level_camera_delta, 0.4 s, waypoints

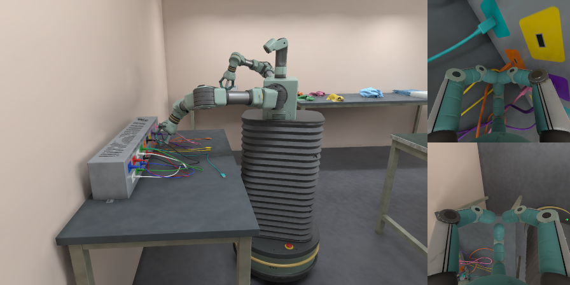R 77 219 1997, -31 93 21, 77 38 -52, 13, tips 0 -14 132, 12 7 132, -13 8 133. L -304 435 1379, -56 83 -2, -83 -56 -4, 0, tips 0 3 132, 7 -5 132, -7 -5 132. Base. Camera 487, 0 30 95, 100 2 0

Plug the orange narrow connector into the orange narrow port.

R499500500500499500499t500500499i500500500m500500500 L492504503500500500517t500482484i478514477m523514474 B500500500
